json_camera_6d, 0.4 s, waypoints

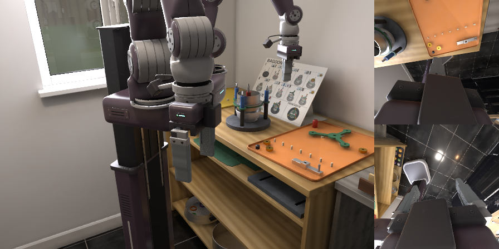R 17 69 578, 5 93 36, -45 35 -82, 94. L 377 -179 1171, 5 93 36, 11 35 -93, 0. Base. Camera 572, -5 -93 -36
{"right": {"position": [0.017, 0.069, 0.578], "rotation": [0.893, 0.123, -0.433, -0.448, 0.347, -0.824], "gripper": 0.094}, "left": {"position": [0.377, -0.179, 1.171], "rotation": [0.993, -0.083, 0.081, 0.105, 0.355, -0.929], "gripper": 0.000}, "base": [0.000, 0.000, 0.000]}

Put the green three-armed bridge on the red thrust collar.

{"right": {"position": [0.015, 0.066, 0.580], "rotation": [0.893, 0.122, -0.433, -0.448, 0.345, -0.825], "gripper": 0.094}, "left": {"position": [0.375, -0.181, 1.174], "rotation": [0.993, -0.084, 0.081, 0.105, 0.352, -0.930], "gripper": 0.000}, "base": [0.008, -0.001, -0.080]}
